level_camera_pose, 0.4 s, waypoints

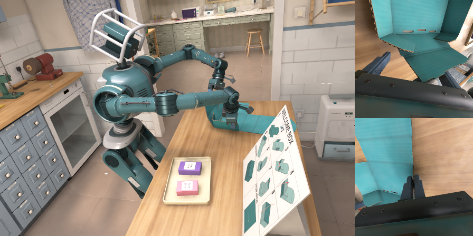R 175 684 1083, 9 94 33, -25 34 -91, 6. L 107 654 1300, -31 85 -44, -49 -53 -69, 110. Base. Camera 1607, -7 49 87, 99 15 0
R544671521509594533475534409006 L527663575469585456451447431110 B500500500

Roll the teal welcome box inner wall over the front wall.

R544671523500600503476503403000 L527662564471585456453447429100
